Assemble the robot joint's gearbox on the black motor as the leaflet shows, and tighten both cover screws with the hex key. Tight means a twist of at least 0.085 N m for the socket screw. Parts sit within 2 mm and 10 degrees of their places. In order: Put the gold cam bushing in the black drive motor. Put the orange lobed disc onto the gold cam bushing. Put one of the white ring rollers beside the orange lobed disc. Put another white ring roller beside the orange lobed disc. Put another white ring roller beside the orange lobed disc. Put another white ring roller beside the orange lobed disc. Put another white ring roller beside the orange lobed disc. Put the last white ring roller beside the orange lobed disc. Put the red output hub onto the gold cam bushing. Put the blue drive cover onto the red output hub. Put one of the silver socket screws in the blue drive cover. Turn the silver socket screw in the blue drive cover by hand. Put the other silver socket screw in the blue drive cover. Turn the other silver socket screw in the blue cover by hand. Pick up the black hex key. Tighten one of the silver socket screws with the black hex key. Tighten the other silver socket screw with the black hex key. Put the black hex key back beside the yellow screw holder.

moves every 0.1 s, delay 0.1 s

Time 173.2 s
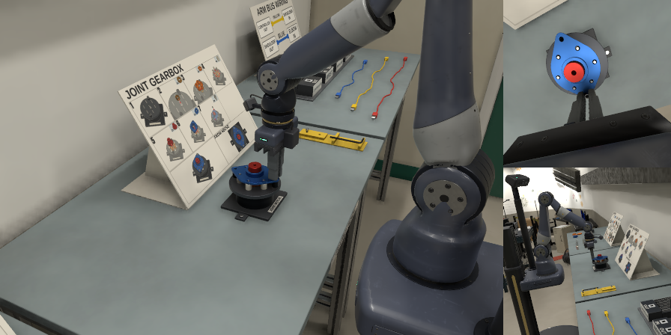C531 R516625451500600500561500579009e566508416

R501500498499556500500
R501500498499556500497
R501500498499555501497
R501500498500556501497
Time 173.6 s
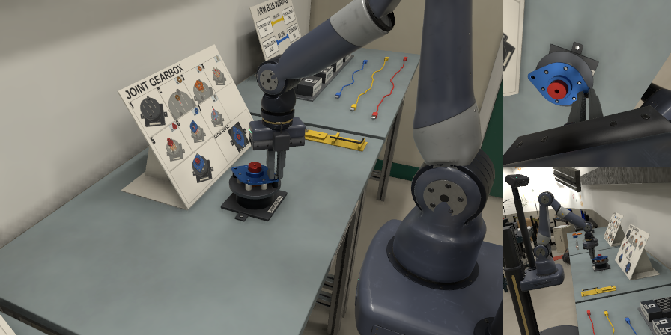C531 R516625452500600500600500508009e566508416

R501500498500556500500
R500500498499556500497
R500500498499556501497
R500500498499556501497
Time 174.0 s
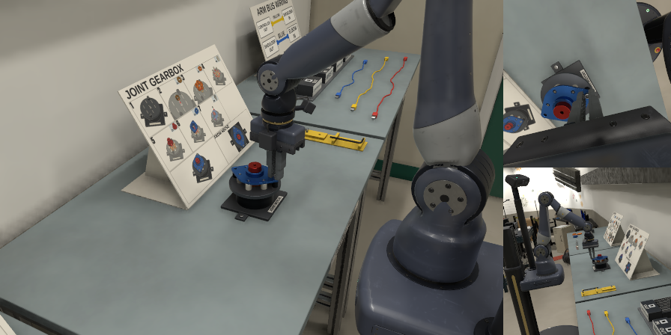C531 R516625451500600500572500431009e566508416

R500500498499556500500
R500500499499556500497
R500500499499556501497
R500500499500552501497
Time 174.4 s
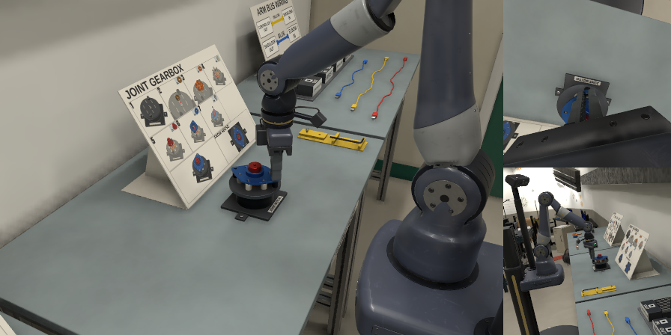C531 R516625451500600500496500400009e566508416

R500500499500532500500
R500500499500511500497
R500500499500502500497
R500500499499500500497
